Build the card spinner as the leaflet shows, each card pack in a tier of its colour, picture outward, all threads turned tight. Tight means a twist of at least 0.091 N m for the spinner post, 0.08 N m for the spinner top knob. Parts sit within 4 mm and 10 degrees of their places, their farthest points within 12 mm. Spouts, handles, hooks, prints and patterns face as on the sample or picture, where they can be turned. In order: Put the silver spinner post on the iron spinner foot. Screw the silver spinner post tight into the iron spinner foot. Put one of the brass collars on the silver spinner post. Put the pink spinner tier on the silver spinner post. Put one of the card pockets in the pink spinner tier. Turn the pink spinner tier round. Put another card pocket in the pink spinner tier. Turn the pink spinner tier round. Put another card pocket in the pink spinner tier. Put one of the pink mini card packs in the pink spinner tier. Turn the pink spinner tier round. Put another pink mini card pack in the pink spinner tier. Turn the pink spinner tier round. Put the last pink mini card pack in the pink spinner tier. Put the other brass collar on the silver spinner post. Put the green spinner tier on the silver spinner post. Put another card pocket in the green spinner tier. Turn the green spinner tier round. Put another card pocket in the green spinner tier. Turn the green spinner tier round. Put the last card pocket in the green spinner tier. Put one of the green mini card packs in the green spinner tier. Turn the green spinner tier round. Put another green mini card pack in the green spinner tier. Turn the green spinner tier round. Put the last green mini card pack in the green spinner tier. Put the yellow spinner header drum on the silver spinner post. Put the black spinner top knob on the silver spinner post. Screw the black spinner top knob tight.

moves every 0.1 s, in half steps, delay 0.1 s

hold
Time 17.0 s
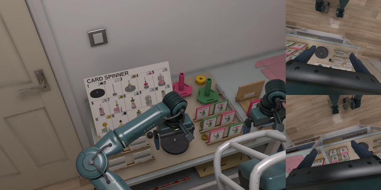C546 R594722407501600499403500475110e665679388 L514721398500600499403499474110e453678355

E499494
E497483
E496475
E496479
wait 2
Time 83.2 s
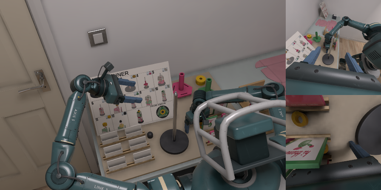C546 R549796471500600500412500452094e618719451 L483693439584549525529500404080e425697357

R500500500500500500460
R500500500500500500460
R500500500500500500460
R498500499500500500460
R498500499500500500460
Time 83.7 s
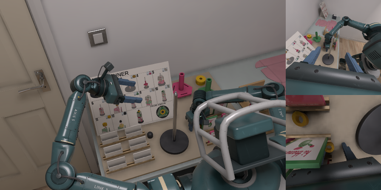C546 R550796471500600500412500452049e618719451 L483693439584549525528500404080e425697357

R500500500500500500460
hold
hold
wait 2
R500488500
R500474500500502500500
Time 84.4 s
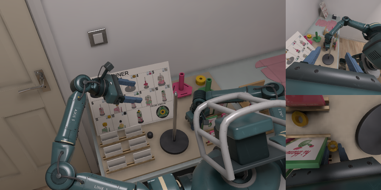C546 R549796471500600500412500452028e618719451 L483693439584549525529500404080e425697357

R498450499500508500500
R497430497498516499500
R495410494498534499500
R492398493500548500500
R490390493500554500500
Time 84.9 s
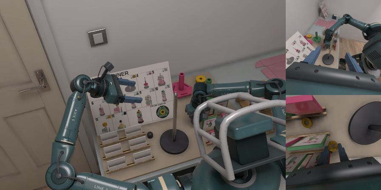C546 R549781471500600500406500465028e619712451 L483693439584549525528500404080e425697357

R490390493498556499500e496440493
R490390491498558499500
R490390491500558500500
R488390492500558500500
R488392492500558500500
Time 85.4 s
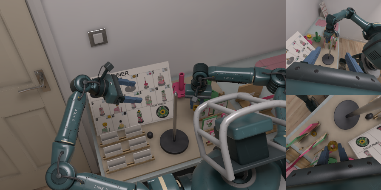C546 R546751468500600500401500517028e618697449 L483693439584549525528500404080e425697357

R483392487500556500500
R477394481498556499500e467438478
R469396478498558499500
R464400475500558500500
R462400472500558500500
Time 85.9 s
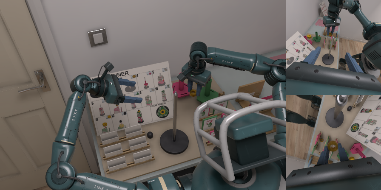C546 R540722465500600499424500565028e611681444 L483693439584549525528500404080e425698357

R462400472500558500500
R460402472500558500500
R459414471500560500500e440446449
R457456470500562500500e451454454
R459500471500560500500e469476472
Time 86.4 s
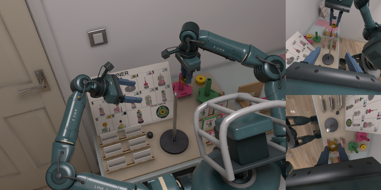C546 R530696457500600500469500595028e596667434 L483693439584549525528500404080e425698357

R467536478500546500500
R477554485500532500500
R490550491500516500500
R497534497
R500516500
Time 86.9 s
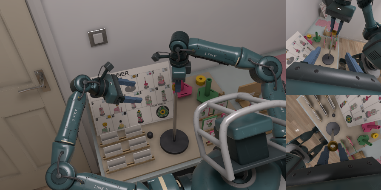C546 R522703452501600500506500600028e592665431 L483693439584549525529500404080e425697357

R500506500
hold
hold
hold
R501506498
R501514498
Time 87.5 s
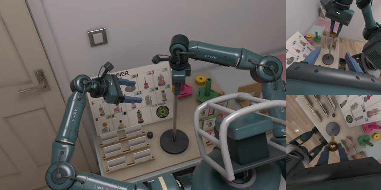C546 R522706451500600500505500600028e592666432 L483693439584549525529500404080e425697357

R500520500
R500522500
R500520500
R502516501
R500510500
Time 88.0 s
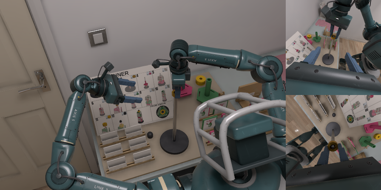C546 R522711451500600500505500600028e593667433 L483693439584549525529500404080e425697357

R500504500
hold
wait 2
R500512500499502502508
R500524500500502506500
R499524502501500517500
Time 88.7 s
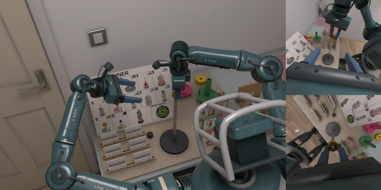C546 R522713451500600500506500600029e594668434 L483693439584549525529500404080e425697357

R498516501502500530500
R498510501502500536508
R498510501501500538500
R496510501502500536500e567518512
R496510501502500536500e564520509
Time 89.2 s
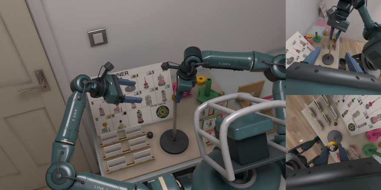C546 R521717451474597502506500600029e609672439 L483693439584549525528500404080e425697357

R496508501502500536500e564526509
R496508501501500538500e562532510
R495510503501500538500e558534507
R495510503501500538500
R495510503502500536500
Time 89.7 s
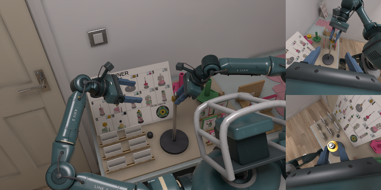C546 R521720451443582503506500600029e626679441 L484693439584549525528500404080e425697357

R495512503502500534500
R495526503502500528500
R496542501501502517500
R498560501500506506500
R498572501500510500500
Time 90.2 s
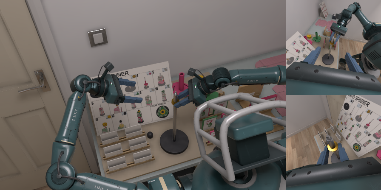C546 R520726451423564505506500600029e636688442 L484693439584549525529500404080e425698357

R497582503499512498500
R497588503499514498500
R497594503500514500500
R497594503500516500500
R497592503500516500500
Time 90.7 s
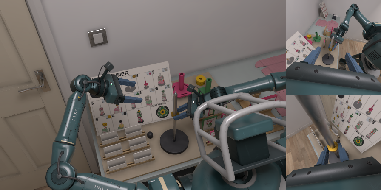C546 R520747451425564513517500598029e633693444 L483693439584549525529500404080e425697357

R497592503500516500500e490582520
R497592503500514500500e487586515
R496590505500514500500e489590509 Le500496500
R498590506500516500500e489590503
R498588506502516501500e486584498
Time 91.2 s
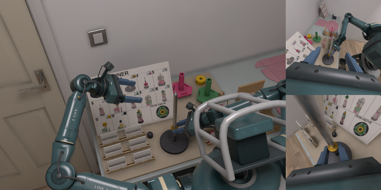C546 R520772451427564523531501595029e630715449 L484693439584549525528500404080e425697357

R498572506502512501500e489568495
R498552506500508500500
R498536506
R498524506
R501512504
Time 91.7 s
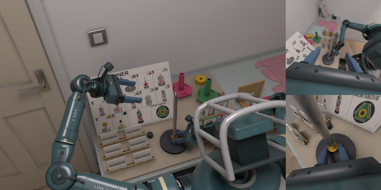C546 R520790451429564530539501592029e628731448 L483693439584549525529500404080e425697357

hold
hold
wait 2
R499504504501500498513
hold
hold
